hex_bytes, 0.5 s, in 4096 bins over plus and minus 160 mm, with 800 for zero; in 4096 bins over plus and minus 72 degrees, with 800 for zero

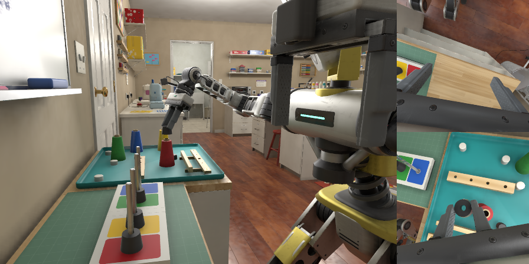R -111 137 897, -41 86 -30, -59 0 81, 31. L 122 36 257, 0 100 0, 31 0 -95, 110. Base. Camera 304, 0 18 98, 100 0 0

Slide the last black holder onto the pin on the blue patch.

C0F40D9B8800800800FF2800800800800800800000800800800
